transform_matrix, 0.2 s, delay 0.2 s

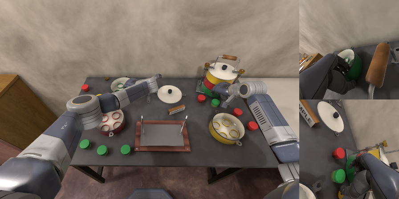R 599 -380 843, 18 -29 -94, 85 53 0, 35, tips 15 12 124, 15 81 125, 6 44 75, -10 40 66, -21 39 59. L 691 101 808, 19 18 -97, -69 -67 -26, 22, tips 15 -28 125, 21 -65 125, 4 -65 125, -12 -66 122, -28 -68 109. Base. Head 0 50. Camera 112 -2 1415, 64 0 -77, 0 -100 0
right matrix: -0.497 0.849 0.180 0.599 0.798 0.528 -0.289 -0.380 -0.341 0.000 -0.940 0.843; gripper: 0.035; thumb: 0.015 0.012 0.124; index: 0.015 0.081 0.125; middle: 0.006 0.044 0.075; ring: -0.010 0.040 0.066; little: -0.021 0.039 0.059
left matrix: 0.699 -0.691 0.186 0.691 -0.716 -0.674 0.182 0.101 0.000 -0.260 -0.966 0.808; gripper: 0.022; thumb: 0.015 -0.028 0.125; index: 0.021 -0.065 0.125; middle: 0.004 -0.065 0.125; ring: -0.012 -0.066 0.122; little: -0.028 -0.068 0.109
base: 0.000 0.000 0.000
head: 0.002 0.871

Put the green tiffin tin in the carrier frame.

right matrix: -0.497 0.849 0.180 0.599 0.798 0.528 -0.289 -0.379 -0.340 0.000 -0.940 0.843; thumb: 0.015 0.012 0.125; middle: 0.006 0.044 0.074; little: -0.021 0.039 0.060
left matrix: 0.698 -0.691 0.187 0.690 -0.716 -0.675 0.181 0.101 0.001 -0.260 -0.966 0.801; gripper: 0.021; thumb: 0.015 -0.031 0.125; index: 0.021 -0.063 0.125; middle: 0.004 -0.063 0.125; ring: -0.012 -0.064 0.122; little: -0.028 -0.065 0.109
head: 0.001 0.871
